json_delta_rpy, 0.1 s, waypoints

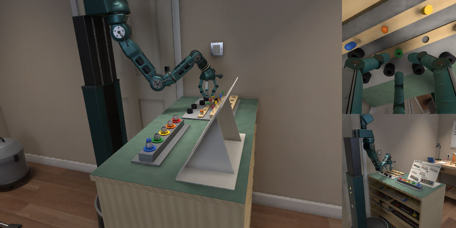R 504 208 952, 0 -1 -100, -76 -64 1, 39, tips 0 -29 153, 24 14 152, -24 14 152. Base. Camera 905 -1141 1332, -41 85 -33, 91 42 -7

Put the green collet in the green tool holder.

{"arm": {"position": {"x": 0.0, "y": -1.1, "z": 0.1}, "rotation": {"roll": 0.2, "pitch": -0.1, "yaw": 0.0}, "grip": 0.26, "index": {"index_x": 0.4, "index_y": -0.4, "index_z": 0.0}, "middle": {"middle_x": 0.0, "middle_y": 0.2, "middle_z": -0.1}}}
